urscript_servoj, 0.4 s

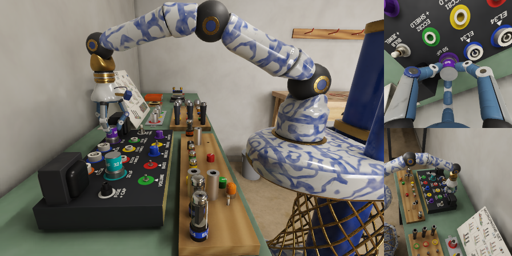R joints -6 58 -24 52 21 74 -44, 671 -50 108, -1 0 -100, 87 50 -1, 27, tips 0 -20 145, 19 12 144, -19 11 146. Torso joints 554. Base. Camera 435 577 318, -5 -95 -32, -100 5 1
servoj([-0.1007, 1.0048, -0.4223, 0.9143, 0.3622, 1.2951, -0.7608])
rq_move(206)
set_thumb([0.000, -0.020, 0.145])
set_index([0.019, 0.012, 0.144])
set_middle([-0.019, 0.011, 0.146])
set_torso([0.554])
set_base([0.000, 0.000, 0.0000])

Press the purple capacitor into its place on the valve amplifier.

servoj([-0.0963, 1.0210, -0.4192, 0.9008, 0.3613, 1.2977, -0.7570])
rq_move(232)
set_thumb([0.000, -0.004, 0.137])
set_index([0.000, 0.001, 0.134])
set_middle([0.002, -0.001, 0.134])
set_torso([0.553])
set_base([0.000, 0.000, -0.0001])
